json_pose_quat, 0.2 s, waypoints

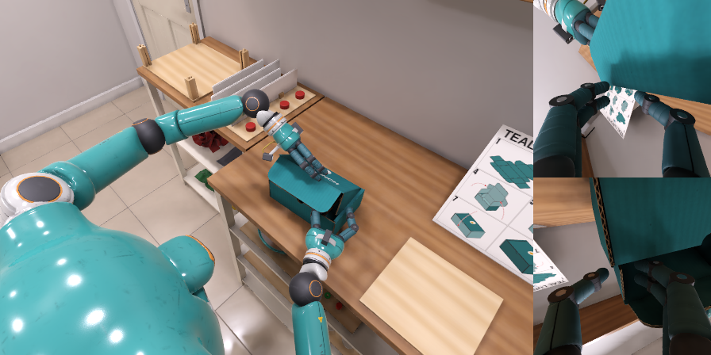R 525 -119 967, 96 28 -2, -27 96 9, 35, tips 0 -27 145, 12 25 146, -12 25 146. L 547 -35 1033, 6 -84 -54, 65 44 -62, 34, tips 0 26 145, 12 -25 146, -12 -25 146. Base. Camera 70 -309 1646, 47 45 -76, 66 -75 -4
{"right": {"position": [0.525, -0.119, 0.967], "rotation": [0.689, -0.067, 0.710, 0.129], "gripper": 0.035, "thumb": [0.000, -0.027, 0.145], "index": [0.012, 0.025, 0.146], "middle": [-0.012, 0.025, 0.146]}, "left": {"position": [0.547, -0.035, 1.033], "rotation": [0.192, 0.291, 0.827, -0.441], "gripper": 0.034, "thumb": [0.000, 0.026, 0.145], "index": [0.012, -0.025, 0.146], "middle": [-0.012, -0.025, 0.146]}, "base": [0.000, 0.000, 0.000]}

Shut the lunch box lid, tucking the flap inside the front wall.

{"right": {"position": [0.507, -0.127, 0.967], "gripper": 0.034, "thumb": [0.000, -0.026, 0.145]}, "left": {"position": [0.546, -0.036, 1.032], "rotation": [0.191, 0.291, 0.827, -0.441], "gripper": 0.035, "thumb": [0.000, 0.028, 0.145]}}
